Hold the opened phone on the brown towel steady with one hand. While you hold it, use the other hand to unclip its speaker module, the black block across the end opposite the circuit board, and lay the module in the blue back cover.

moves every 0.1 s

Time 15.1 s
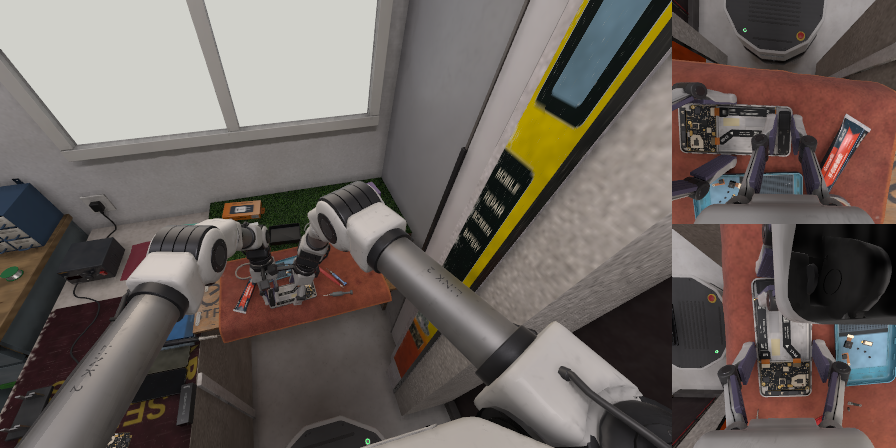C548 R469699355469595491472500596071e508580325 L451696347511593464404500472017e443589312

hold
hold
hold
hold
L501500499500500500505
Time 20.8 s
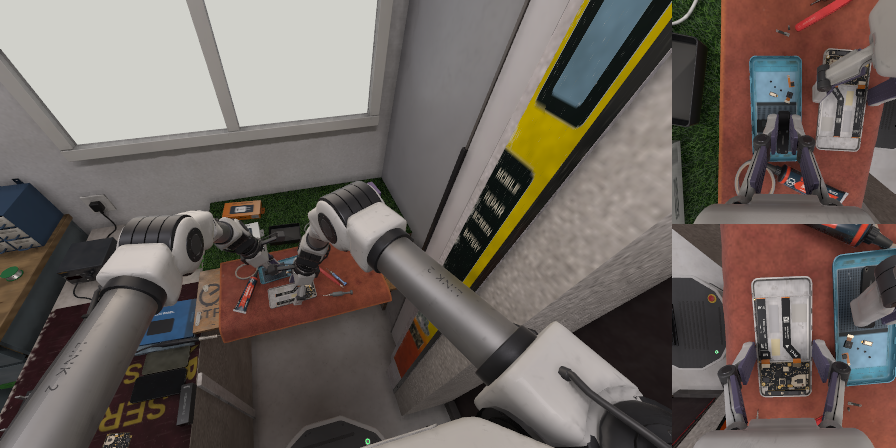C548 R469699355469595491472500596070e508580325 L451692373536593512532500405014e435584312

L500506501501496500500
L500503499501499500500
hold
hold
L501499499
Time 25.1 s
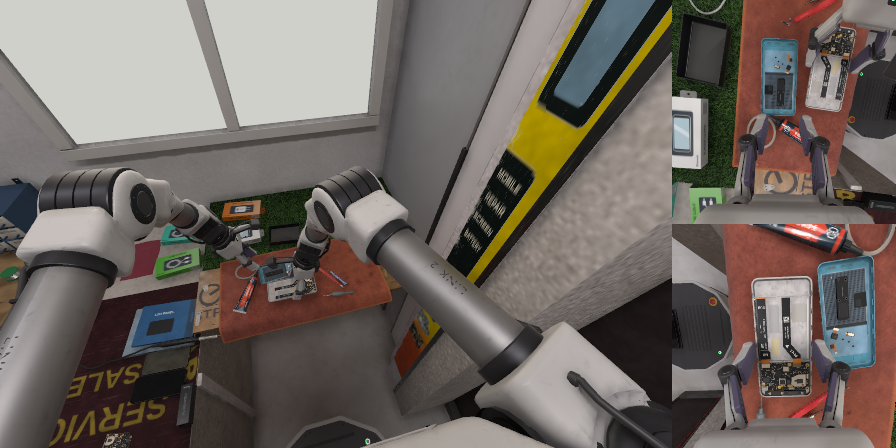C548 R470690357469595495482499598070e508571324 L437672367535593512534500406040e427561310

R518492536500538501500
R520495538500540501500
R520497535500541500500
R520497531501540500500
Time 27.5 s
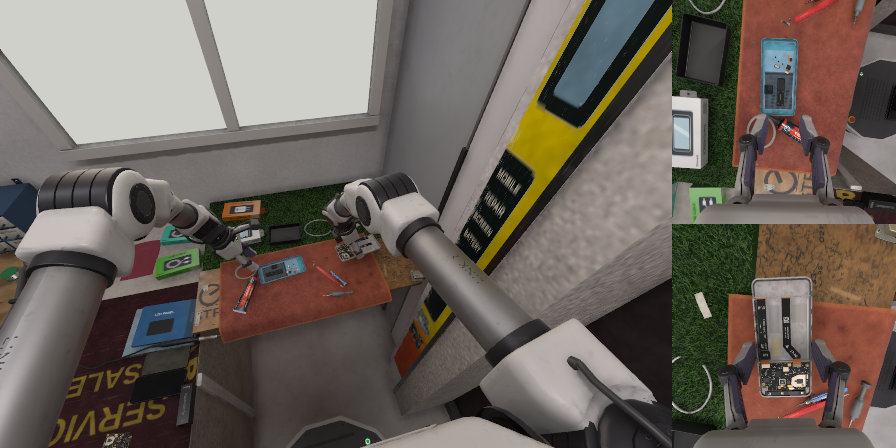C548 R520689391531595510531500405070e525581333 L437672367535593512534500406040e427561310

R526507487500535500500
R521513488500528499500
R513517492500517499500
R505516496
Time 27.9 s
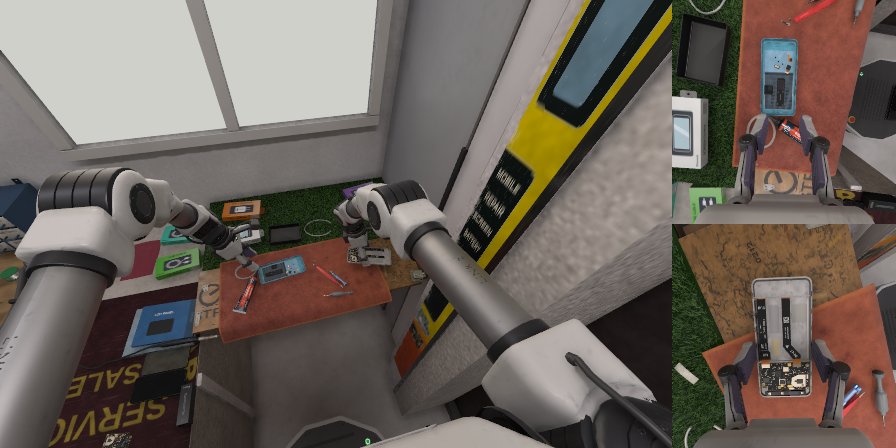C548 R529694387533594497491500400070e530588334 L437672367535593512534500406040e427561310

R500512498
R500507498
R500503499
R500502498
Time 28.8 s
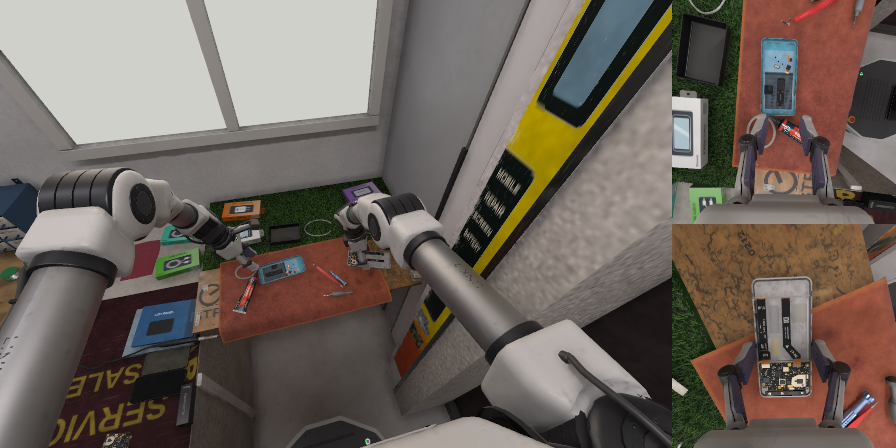C548 R529698388533594497490500400070e531593334 L437672367535593512534500406040e427561310

R501499498
hold
hold
hold
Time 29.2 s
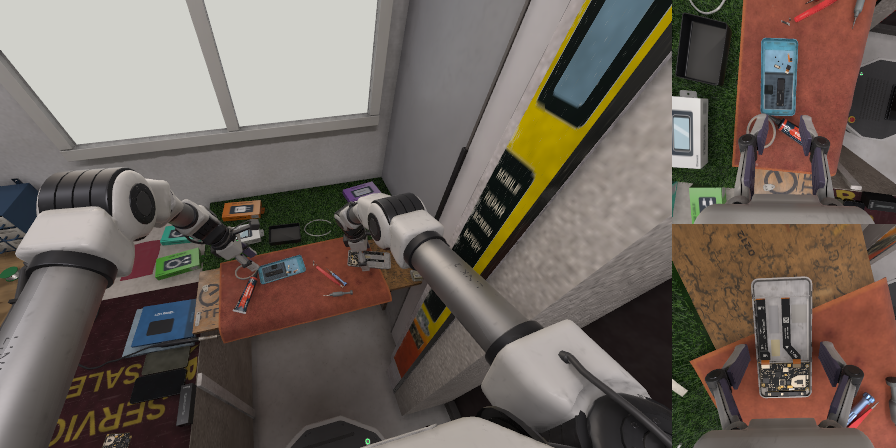C548 R529699387533594497490500400086e531593334 L437672367535593512534500406040e427561310

R500495498
R500489498
R500479496
R500469492
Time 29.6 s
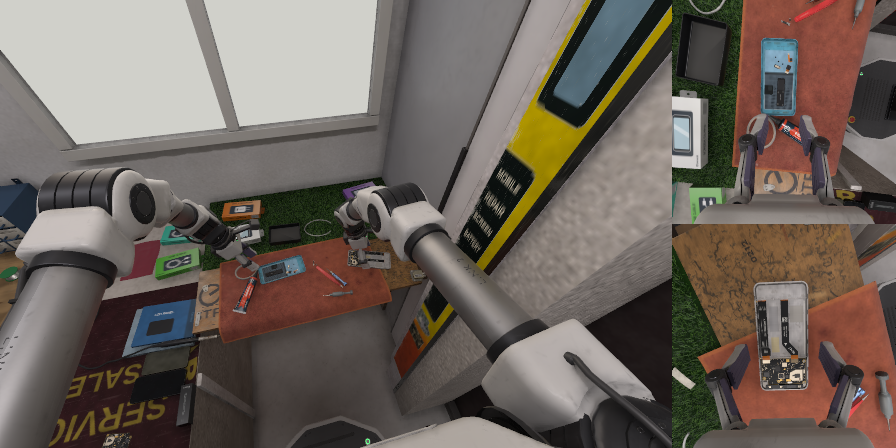C548 R529693386533594497490500400086e530588334 L437672367535593512534500406040e427561310

R498460487
R497455481
R497457479
R498466482
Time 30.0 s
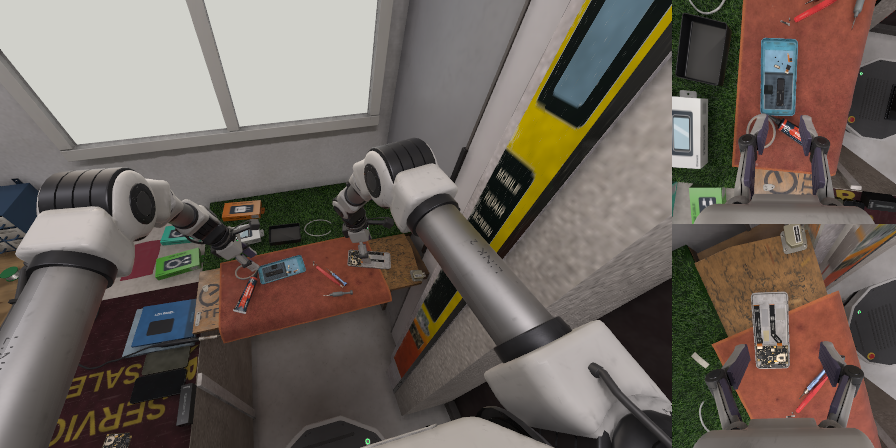C548 R528676380533595498491501400086e527565334 L437672367535593512533500406040e427561310

R499478488
R500490494
hold
hold
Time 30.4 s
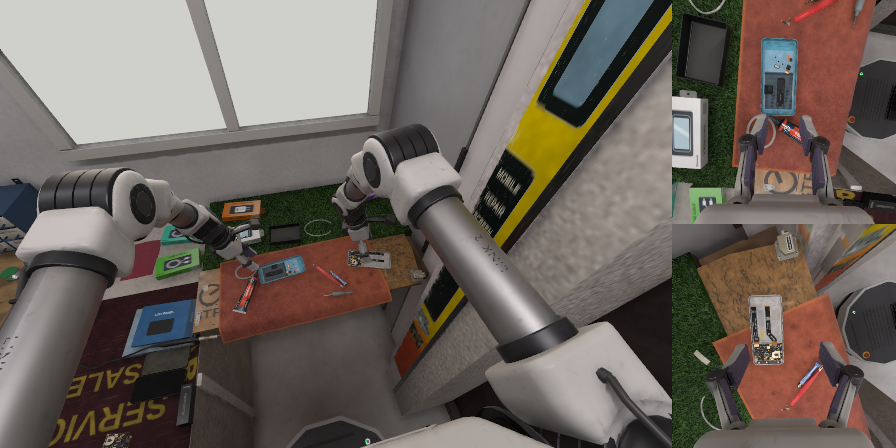C548 R527672378533594497490500400086e526559332 L437672367535593512534500406040e427561310

hold
hold
hold
hold
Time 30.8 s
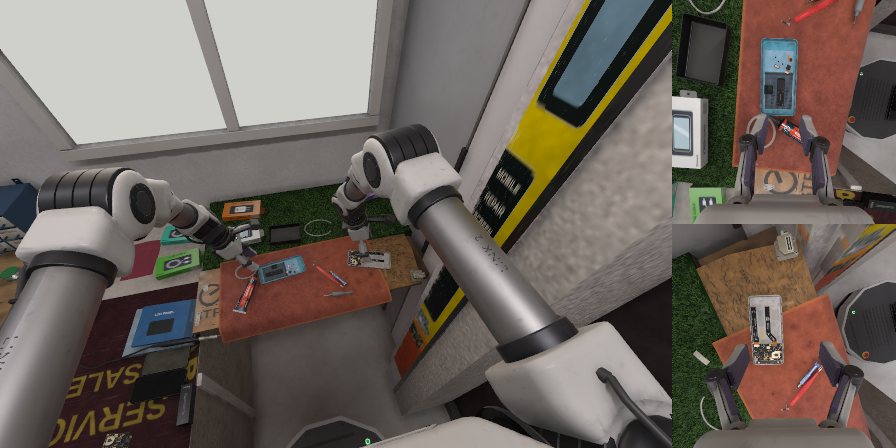C548 R527672378533594497490500400086e526559332 L437672367535593512534500406040e427561310

hold
hold
hold
hold
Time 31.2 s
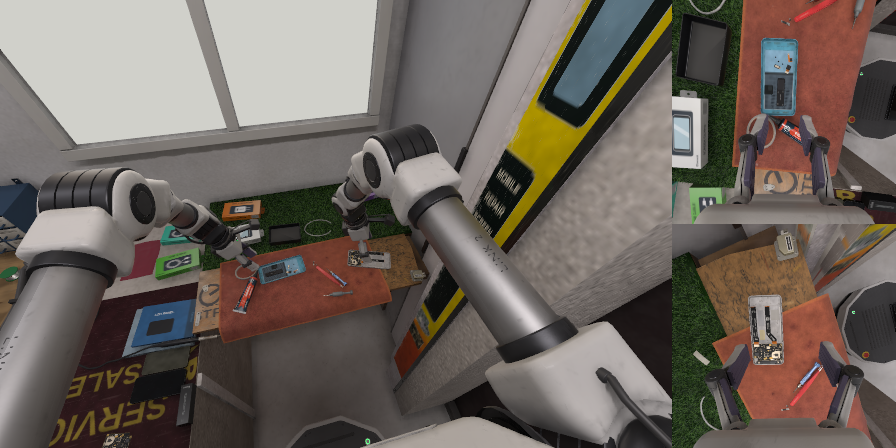C548 R527672378533594497490500400086e526559332 L437672367535593512534500406040e427561310

done
